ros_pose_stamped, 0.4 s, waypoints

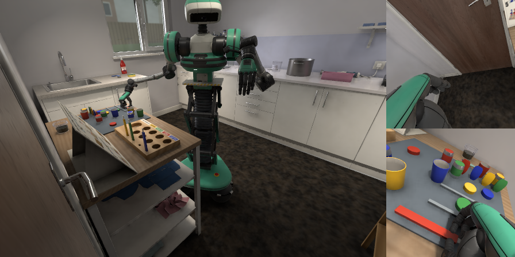R 99 -612 853, 13 21 -97, 87 -50 1, 3, tips 18 33 106, 18 58 108, 6 44 66, -10 40 59, -21 41 53. L 419 267 1128, 0 0 -100, -100 0 0, 96, tips 15 12 123, 21 -106 124, 4 -106 125, -13 -107 122, -28 -104 102. Base. Camera 1271 239 1347, -86 -22 -46, -23 97 -3
right_pose: {position: {x: 0.0990, y: -0.6121, z: 0.8534}, orientation: {x: -0.859, y: -0.497, z: -0.107, w: 0.059}}
right_gripper: {position: 0.0029}
right_thumb: {thumb_x: 0.0179, thumb_y: 0.0331, thumb_z: 0.1060}
right_index: {index_x: 0.0183, index_y: 0.0580, index_z: 0.1078}
right_middle: {middle_x: 0.0065, middle_y: 0.0440, middle_z: 0.0658}
right_ring: {ring_x: -0.0096, ring_y: 0.0404, ring_z: 0.0585}
right_little: {little_x: -0.0215, little_y: 0.0405, little_z: 0.0533}
left_pose: {position: {x: 0.4190, y: 0.2675, z: 1.1279}, orientation: {x: 0.707, y: -0.707, z: 0.001, w: 0.002}}
left_gripper: {position: 0.0960}
left_thumb: {thumb_x: 0.0150, thumb_y: 0.0120, thumb_z: 0.1231}
left_index: {index_x: 0.0211, index_y: -0.1057, index_z: 0.1242}
left_middle: {middle_x: 0.0040, middle_y: -0.1062, middle_z: 0.1253}
left_ring: {ring_x: -0.0126, ring_y: -0.1069, ring_z: 0.1215}
left_little: {little_x: -0.0282, little_y: -0.1044, little_z: 0.1022}
base: {forward: 0.0000, left: 0.0000, turn_left: 0.000}

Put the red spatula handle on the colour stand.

right_pose: {position: {x: 0.1002, y: -0.6117, z: 0.8822}, orientation: {x: -0.859, y: -0.497, z: -0.107, w: 0.060}}
right_gripper: {position: 0.0003}
right_thumb: {thumb_x: 0.0177, thumb_y: 0.0376, thumb_z: 0.1035}
right_index: {index_x: 0.0193, index_y: 0.0514, index_z: 0.1043}
right_middle: {middle_x: 0.0065, middle_y: 0.0450, middle_z: 0.0633}
right_ring: {ring_x: -0.0096, ring_y: 0.0417, ring_z: 0.0561}
right_little: {little_x: -0.0215, little_y: 0.0418, little_z: 0.0510}
left_pose: {position: {x: 0.4197, y: 0.2669, z: 1.1281}, orientation: {x: 0.707, y: -0.707, z: 0.001, w: 0.002}}
base: {forward: 0.0001, left: -0.0001, turn_left: 0.000}
